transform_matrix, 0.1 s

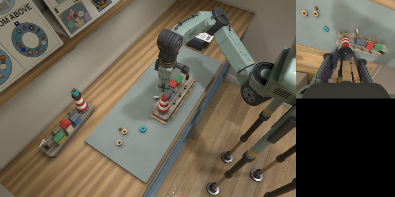R 578 205 243, 1 0 -100, 26 -97 1, 42. Base. Camera 320 730 977, 32 -48 -82, -84 -54 -1
matrix: 0.966 0.260 0.011 0.578 0.260 -0.966 -0.003 0.205 0.010 0.006 -1.000 0.243; gripper: 0.042
base: 0.000 0.000 0.000

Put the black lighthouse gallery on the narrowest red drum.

matrix: 0.966 0.259 0.004 0.575 0.259 -0.966 -0.004 0.204 0.003 0.005 -1.000 0.232; gripper: 0.031
